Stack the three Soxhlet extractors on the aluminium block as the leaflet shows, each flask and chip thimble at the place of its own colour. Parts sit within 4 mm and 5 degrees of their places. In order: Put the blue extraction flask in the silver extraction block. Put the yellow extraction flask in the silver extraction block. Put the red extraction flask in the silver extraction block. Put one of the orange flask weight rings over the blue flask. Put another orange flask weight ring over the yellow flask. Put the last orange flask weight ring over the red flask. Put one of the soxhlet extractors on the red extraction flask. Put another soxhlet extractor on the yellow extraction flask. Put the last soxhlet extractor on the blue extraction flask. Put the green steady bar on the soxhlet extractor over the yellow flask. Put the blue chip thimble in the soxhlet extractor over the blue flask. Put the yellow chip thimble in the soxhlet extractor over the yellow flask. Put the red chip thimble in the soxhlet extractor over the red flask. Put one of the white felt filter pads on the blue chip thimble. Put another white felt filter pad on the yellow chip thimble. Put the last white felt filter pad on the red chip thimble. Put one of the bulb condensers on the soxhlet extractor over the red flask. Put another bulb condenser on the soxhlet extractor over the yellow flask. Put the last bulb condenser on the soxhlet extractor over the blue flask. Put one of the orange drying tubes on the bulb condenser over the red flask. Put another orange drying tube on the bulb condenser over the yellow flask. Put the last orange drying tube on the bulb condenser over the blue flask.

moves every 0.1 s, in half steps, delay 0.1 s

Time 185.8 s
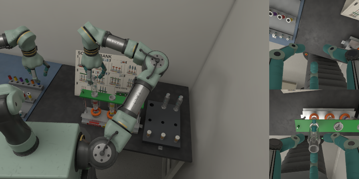C547 R468661417500600500576500435046t500469646i527515647m473515647e532615390 L395683435500600500577500563044t500530647i526485647m474485647e335625396

R527458502
R549466507
R579476514
R603486518
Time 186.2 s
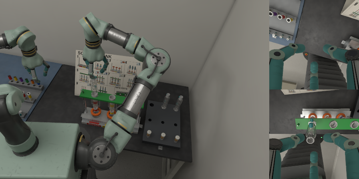C547 R472653418500600500576500435046t500469646i527515647m473515647e533610386 L395683435500600500577500563044t500530647i526485647m474485647e335625396

R619498521
R626508521
R627520522
R624532522
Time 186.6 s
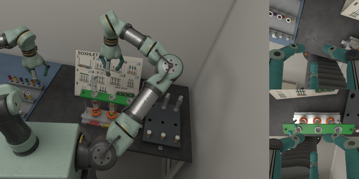C547 R491652422500600500576500435046t500469646i527515647m473515647e544611378 L395683435500600500577500563044t500530647i526485647m474485647e335625396

R619544521
R613554519
R610564519
R608568518
